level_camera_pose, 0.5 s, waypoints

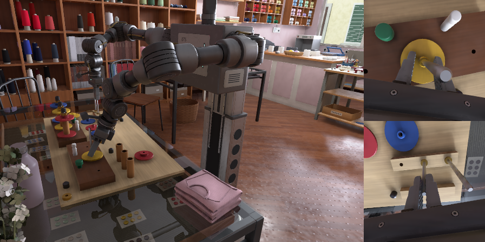R -476 411 1401, 0 100 0, -61 0 79, 7. L -334 476 875, -46 89 -7, -15 0 99, 31. Base. Camera 548, 1 36 93, 100 -4 0
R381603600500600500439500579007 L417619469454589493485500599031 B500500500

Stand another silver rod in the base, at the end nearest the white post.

R383593592500600500439500579000 L432607467464593496489500599047
